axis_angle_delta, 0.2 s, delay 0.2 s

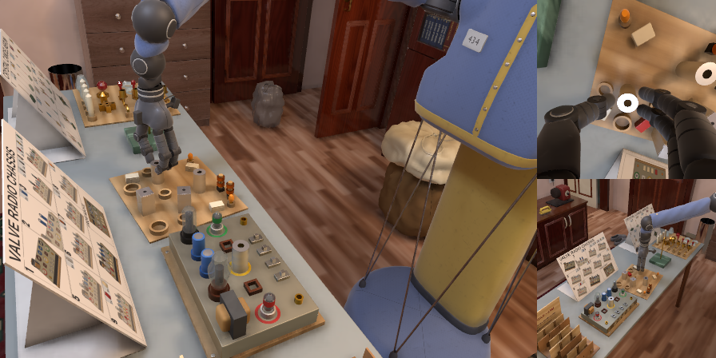R 883 -326 70, 0 -1 -100, -39 92 -1, 34, tips 0 -29 177, 15 28 178, -15 28 178. Base. Camera 1089 617 651, -42 -72 -55, -89 46 8

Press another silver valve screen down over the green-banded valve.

position: 0.0 0.1 -0.4; gripper: 3.4; thumb: 0.0 0.0 0.0; index: 0.0 0.0 0.0; middle: 0.0 -0.1 0.0
base: 0.0 0.0 0.0
